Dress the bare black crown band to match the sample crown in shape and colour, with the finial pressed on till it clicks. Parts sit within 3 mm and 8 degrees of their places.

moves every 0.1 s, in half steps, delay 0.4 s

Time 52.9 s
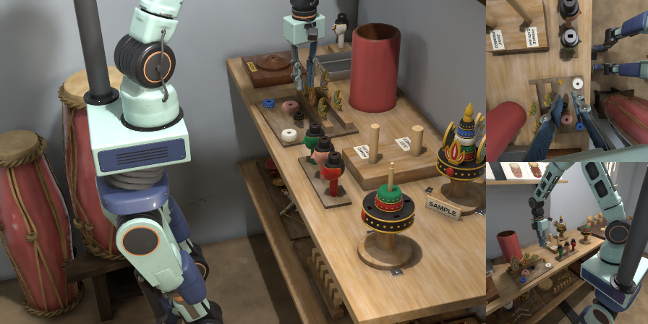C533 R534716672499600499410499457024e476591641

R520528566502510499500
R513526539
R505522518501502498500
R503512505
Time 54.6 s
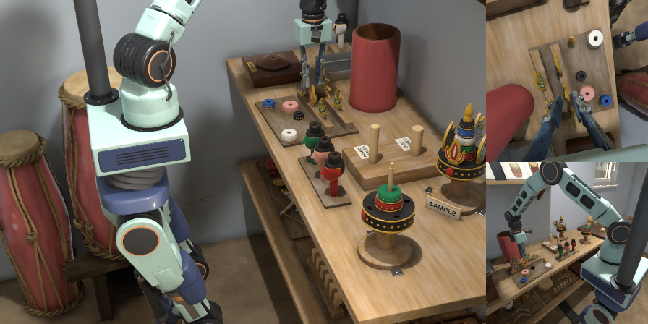C533 R543734707500600500404500473024e487612663

R500498500500500500476
hold
R500500500
hold
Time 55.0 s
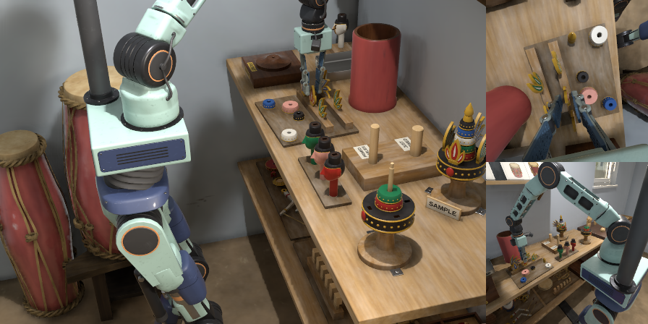C533 R543739707500600500404500473024e488614665

hold
hold
hold
hold
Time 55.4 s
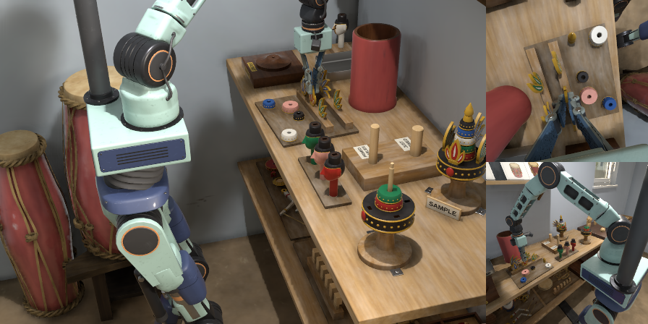C533 R543739707500600500404500473007e488614665

R500482500
R501458498
R498430493
R496412484
R496404465
R494410444
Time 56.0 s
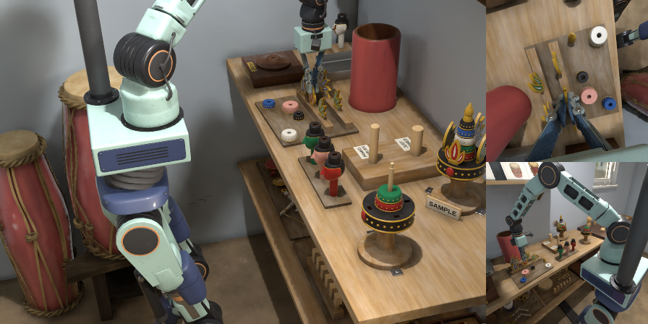C533 R543739707500600500404500473007e488613664

R489426424499502502500
R487440411
R488456400
R489470397
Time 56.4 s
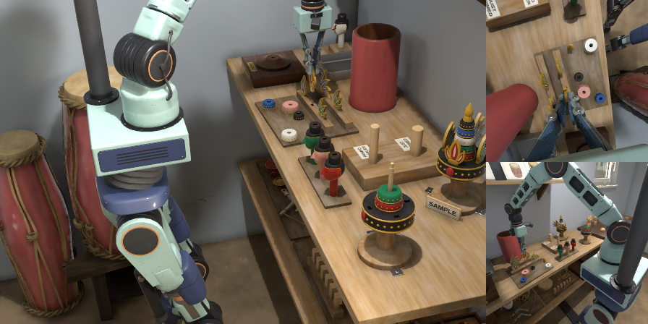C533 R542720703500600500404500473007e482603658

R490480393498502501500
R495486392
R502490390
R506492389
